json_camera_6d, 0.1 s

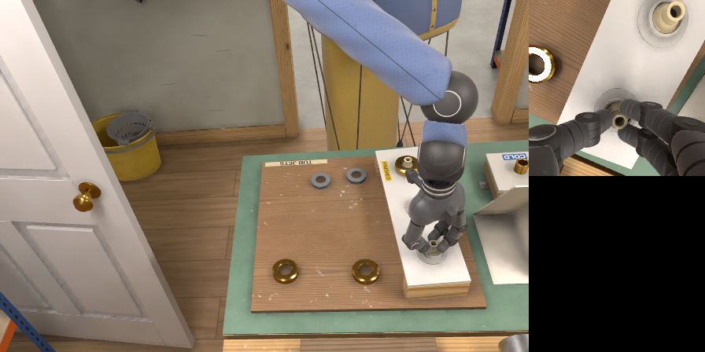R 346 137 1059, 18 66 73, 90 -41 14, 5, tips 0 -16 177, 15 12 178, -15 12 178. Base. Camera 1880, -13 -69 -71
{"arm": {"position": [0.346, 0.137, 1.059], "rotation": [-0.392, -0.634, 0.667, 0.902, -0.407, 0.143], "gripper": 0.005, "thumb": [0.000, -0.016, 0.177], "index": [0.015, 0.012, 0.178], "middle": [-0.015, 0.012, 0.178]}, "base": [0.000, 0.000, 0.000]}

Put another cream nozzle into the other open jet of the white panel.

{"arm": {"position": [0.346, 0.137, 1.059], "rotation": [-0.393, -0.634, 0.666, 0.902, -0.407, 0.144], "gripper": 0.005, "thumb": [0.000, -0.016, 0.177], "index": [0.015, 0.013, 0.178], "middle": [-0.015, 0.013, 0.178]}, "base": [0.000, 0.000, 0.000]}
